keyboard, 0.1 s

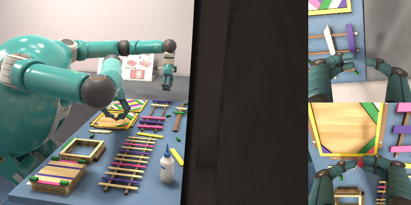R -159 423 960, 1 100 3, 99 0 -13, 11, tips 0 -15 130, 12 13 131, -12 13 131. L 78 400 1294, -1 100 1, 32 -1 95, 21, tips 0 20 130, 12 -18 131, -12 -18 130. Base. Camera 1272, 0 34 94, 100 0 0

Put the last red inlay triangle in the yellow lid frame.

R> a9 f1 w24 e7 x11 L> x1
